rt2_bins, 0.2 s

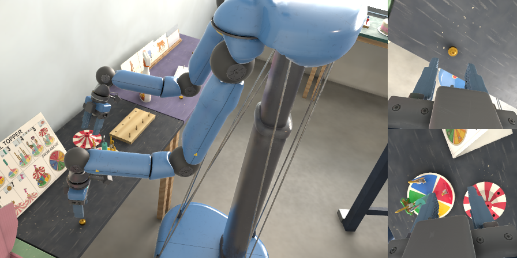R 551 -64 134, 21 33 -92, 87 -50 2, 50. L 482 291 92, 2 -3 -100, 9 -100 3, 46. Base. Camera 162 1113 1141, -1 -78 -62, -99 -8 12

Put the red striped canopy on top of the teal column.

0 135 115 124 128 128 101 119 128 128 128 128 128 128 131 128 128 128
